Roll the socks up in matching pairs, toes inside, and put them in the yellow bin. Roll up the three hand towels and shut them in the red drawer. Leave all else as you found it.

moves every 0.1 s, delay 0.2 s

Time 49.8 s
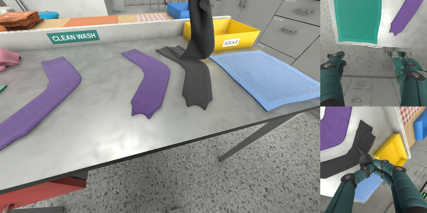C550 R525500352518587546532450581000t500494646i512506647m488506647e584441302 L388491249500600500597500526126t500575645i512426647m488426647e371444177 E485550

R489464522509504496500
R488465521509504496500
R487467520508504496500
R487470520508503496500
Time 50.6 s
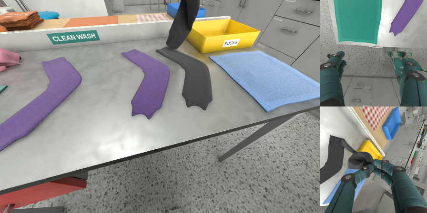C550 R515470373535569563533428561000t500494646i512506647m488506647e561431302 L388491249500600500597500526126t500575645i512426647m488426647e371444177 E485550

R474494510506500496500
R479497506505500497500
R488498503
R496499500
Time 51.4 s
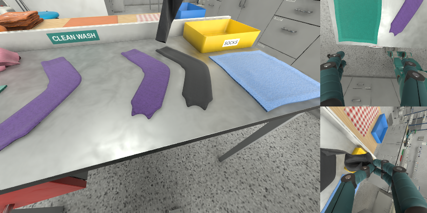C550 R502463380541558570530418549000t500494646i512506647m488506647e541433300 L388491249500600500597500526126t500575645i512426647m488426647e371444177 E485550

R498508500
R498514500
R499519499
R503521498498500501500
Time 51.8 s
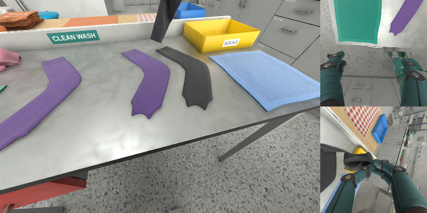C550 R501465380541558570530418550000t500494646i512506647m488506647e541434300 L388491249500600500597500526126t500575645i512426647m488426647e371444177 E485550

R508520495497500502500
R512517492496500503500e519500504
R515517490496500502500
R516517488496500502500
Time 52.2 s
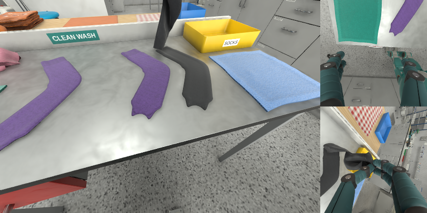C550 R503473379540560569531420551000t500494646i512506647m488506647e544437302 L388491249500600500597500526126t500575645i512426647m488426647e371444177 E485550

R516518487495500503500
R514516488495500503500
R512516488495499502500
R511518487495498502500
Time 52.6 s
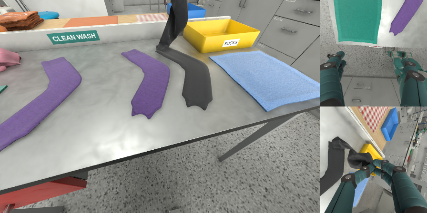C550 R509482373538566565534425557000t500494646i512506647m488506647e555438304 L388491249500600500597500526126t500575645i512426647m488426647e371444177 E485550

R510517487495497502500
R510517487495497502500
R511517487495498503500
R510517486495498503500e519502499
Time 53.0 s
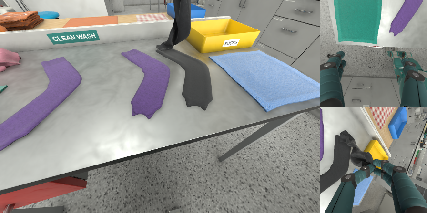C550 R514489368534571561534430563000t500494646i512506647m488506647e563440304 L388491249500600500597500526126t500575645i512426647m488426647e371444177 E485550

R510517485495497502500e518501499
R510517485495497502500
R510517485495498502500
R509516485495498502500
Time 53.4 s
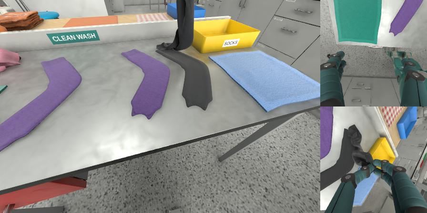C550 R519497361529577557534436569000t500494646i512506647m488506647e572441304 L388491249500600500597500526126t500575645i512426647m488426647e371444177 E485550

R508517485495497503500
R508517485495497503500
R508517484495498502500
R506517484495498502500
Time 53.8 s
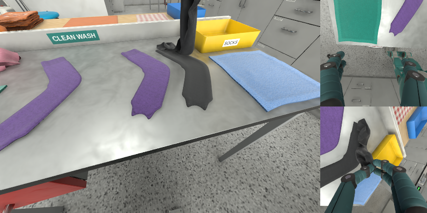C550 R522503355524581553533442574000t500494646i512506647m488506647e579444304 L388491249500600500597500526126t500575645i512426647m488426647e371444177 E485550

R505516484495497502500
R505516484495497502500
R505517484495498502500e510503497
R503517484495498502500
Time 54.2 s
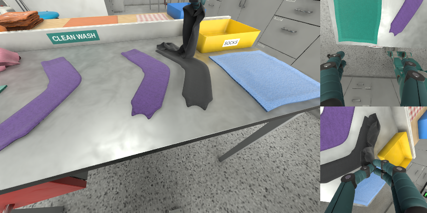C550 R525512347519586547532449580000t500494646i512506647m488506647e585447303 L388491249500600500597500526126t500575645i512426647m488426647e371444177 E485550

R502516483494498502500
R502517482494497502500
R501516483495497502500
R500517483495498501500
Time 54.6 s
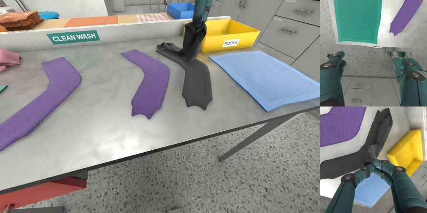C550 R527519339515590540531457585000t500494646i512506647m488506647e589449302 L388491249500600500597500526126t500575645i512426647m488426647e371444177 E485550

R500517482494498501500
R500517482494498502500
R500516482495498502500
R499516481495497502500
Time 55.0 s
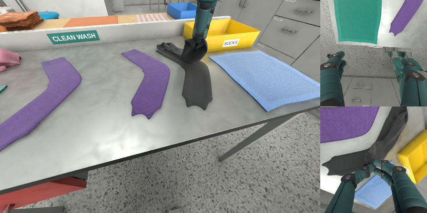C550 R527527331511593534528465589000t500494646i512506647m488506647e591453301 L388491249500600500597500526126t500575645i512426647m488426647e371444177 E485550

R499516482495497502500
R499515482495498502500
R499515482495498501500e501505500
R499515481494498501500e500505500
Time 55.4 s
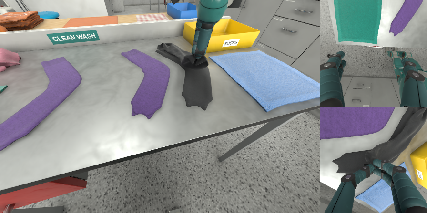C550 R526534323507596527526472593000t500494646i512506647m488506647e593457301 L388491249500600500597500526126t500575645i512426647m488426647e371444177 E485550

R498515481494499501500
R498515481495499501500
R497515481495499502500
R496514481495499502500
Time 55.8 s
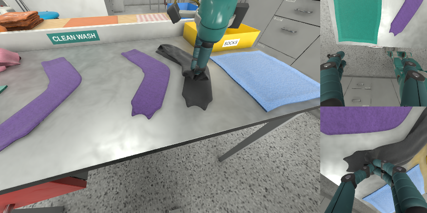C550 R526540315505598519524480595000t500494646i512506647m488506647e594460301 L388491249500600500597500526126t500575645i512426647m488426647e371444177 E485550

R496513480495499501500
R497512482496499501500
R498509487497499501500
R499506491497499500500
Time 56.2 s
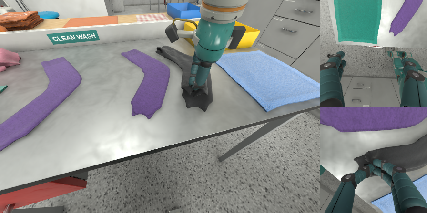C550 R524547306503599512523488597000t500494646i512506647m488506647e593464301 L388491249500600500597500526126t500575645i512426647m488426647e371444177 E485550

hold
hold
hold
hold
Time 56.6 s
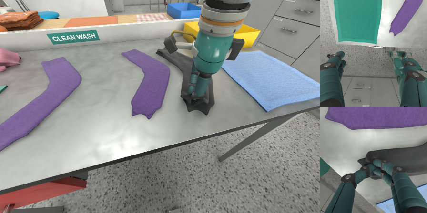C550 R524549302502600508522492597000t500494646i512506647m488506647e593466301 L388491249500600500597500526126t500575645i512426647m488426647e371444177 E485550

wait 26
R500501498 L503503502499497499500
R500502496 L506507505498493497500
R501503494 L509510507498489496500
R501503494 L511513509497486495500
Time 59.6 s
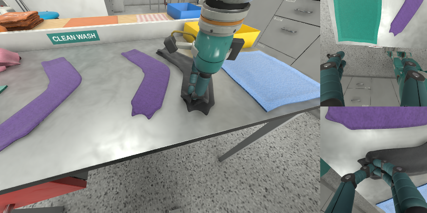C550 R524549302502600508522492597000t500494646i512506647m488506647e593466301 L389492249500600499596500528126t500575645i512426647m488426647e371443177 E485550

R501503495 L513514510497485494500
R501502495 L512513510497486494500
L507508506499491496500
hold
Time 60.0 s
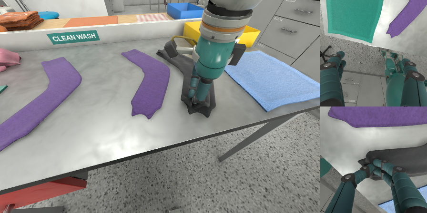C550 R524551299502600508522492597000t500494646i512506647m488506647e593468301 L394497253508600496589495546126t500575645i512426647m488426647e374434182 E485550

hold
L500500500500500500500
R500501500
hold
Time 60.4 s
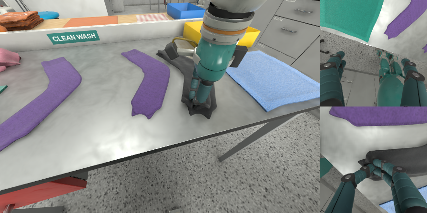C550 R524551298502600508521492597000t500494646i512506647m488506647e593468301 L395499254512599496585492553126t500575645i512426647m488426647e375432184 E485550

hold
hold
Rt500517491i500487494 L506506504498494498500
Rt500505496i500498498m500498498 L511512509497487495500
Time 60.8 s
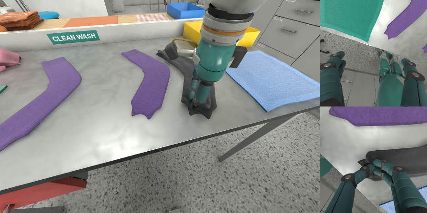C550 R524551298502600508522492597000t500494646i512506647m488506647e593468301 L395499254512599495584492553126t500575645i512426647m488426647e375431184 E485550

Rt500482500i500519501m500519501 L512515511497485494500
Rt500468500i500530500m500530500 L512515510497485494500
Rt500467500i500529500m500529500 L512515509497485494500
Rt500476499i500522499m500523499 L513514510497484494500
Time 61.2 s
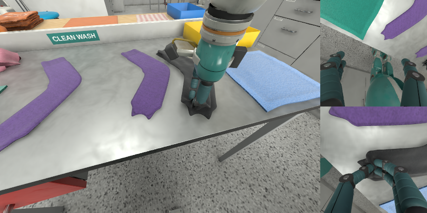C550 R524551298502600508522492597000t500492645i512509647m488508646e593468301 L399503257518598494575490565126t500575645i512426647m488426647e377426190 E485550

Rt500489499 L513514510497484494500
Rt500496500m500506500 L513514510497485494500
L512515509497485494500
L512515509497485494500
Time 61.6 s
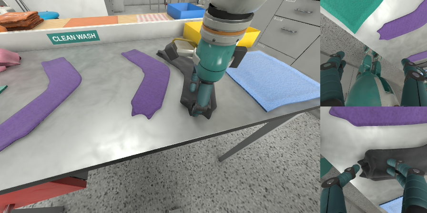C550 R524551298502600508522492597064t500458645i512540647m488540646e593468301 L406511262529595495554488583126t500575645i512426647m488426647e380422198 E485550

L513514509497485494500
L512514510497485494500
L512515510497485494500
L513515509497485494500
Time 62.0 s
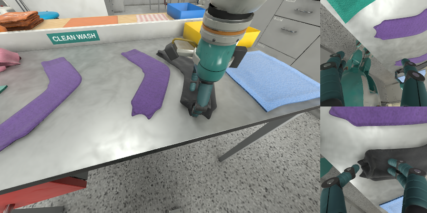C550 R524551298502600508522492597066t500458646i512541647m488541647e593468301 L412517266539592498533488594126t500575645i512426647m488426647e382422205 E485550

L513514509497484494500
L512514509497484494500
L512515509497485494500
L512515509497485494500
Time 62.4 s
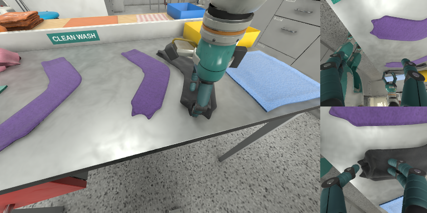C550 R524551298502600508522492597066t500458646i512541647m488541647e593468301 L417523270547588503509492599126t500575645i512426647m488426647e383424211 E485550

L513515509497484494500
L512514509497485494500
L510511507497488495500
L507508505498492497500
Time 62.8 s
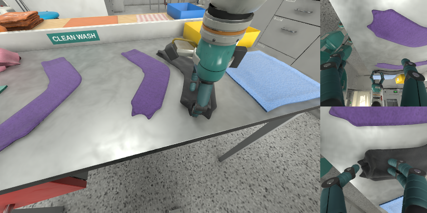C550 R524551298502600508522492597066t500458646i512541647m488541647e593468301 L422529274552585510488496599126t500575645i512426647m488426647e383427216 E485550

L504504503500496498500
hold
hold
L500500500500500500500
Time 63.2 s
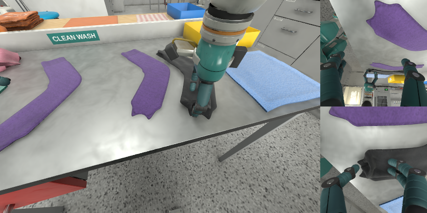C550 R524551298502600508522492597066t500458646i512541647m488541647e593468301 L426533277555582514475500597126t500575645i512426647m488426647e383430219 E485550

R501500500501500500500
R502502500504500500500
R503503499506500499500
R503504498507500498500e496501502
R502504499
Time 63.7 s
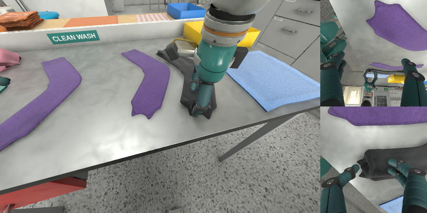C550 R524551299502599510522489597066t500458646i512541647m488541647e593468300 L426533277556582515475500597126t500575645i512426647m488426647e383430218 E485550

R500500500500500500500
R501500501500500500500
hold
R500500500
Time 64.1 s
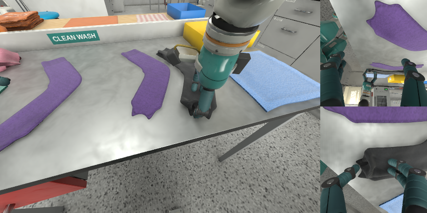C550 R525552298503599516521484596065t500458645i512541647m488541647e592468301 L426533277556582515475500597126t500575645i512426647m488426647e383430219 E485550

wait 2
Rt500501500i500499500m500499500
Rt500505500i500495500m500495500
hold
Rt500505500i500495500m500495500
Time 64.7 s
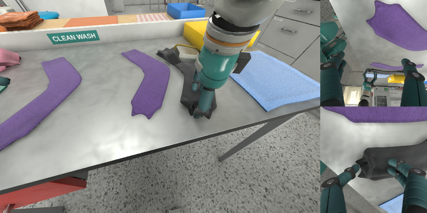C550 R525552298503599516521483596066t500458646i512541647m488541647e592468301 L426533277556582515475500597126t500575645i512426647m488426647e383430218 E485550

Rt500505500i500495500m500495500
Rt500505500i500495500m500495500
Rt500505500i500495500m500495500
Rt500505500i500495500m500495500
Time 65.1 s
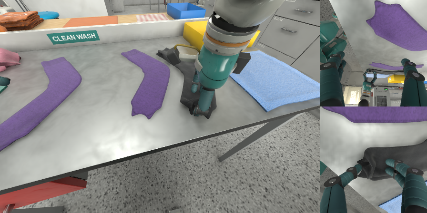C550 R525552298504599516521483596053t500464646i512535647m488535647e592468301 L426533277556582515475500597126t500575645i512426647m488426647e383430218 E485550

Rt500505500i500495500m500495500
Rt500505500i500495500m500495500
Rt500505500i500495500m500495500
Rt500506500i500495500m500495500
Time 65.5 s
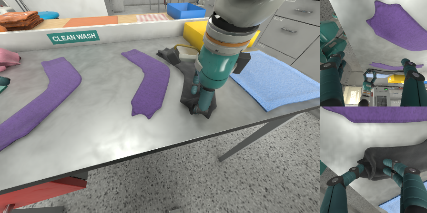C550 R525552298504599516521483596042t500470646i512529647m488529647e592468301 L426533277556582515475500597126t500575645i512426647m488426647e383430218 E485550

Rt500505500i500495500m500495500
Rt500505500i500495500m500495500
Rt500505500i500495500m500495500
Rt500505500i500495500m500495500
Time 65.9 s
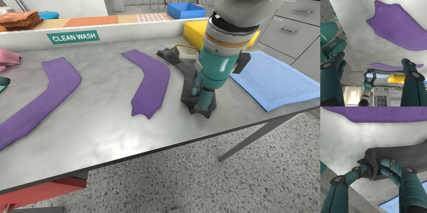C550 R525552298504599516521483596030t500476646i512523647m488524647e592468301 L426533277556582515475500597126t500575645i512426647m488426647e383430218 E485550

Rt500505500i500495500m500495500
Rt500505500i500495500m500495500
Rt500505500i500495500m500495500
R501501500t500505500i500495500m500495500
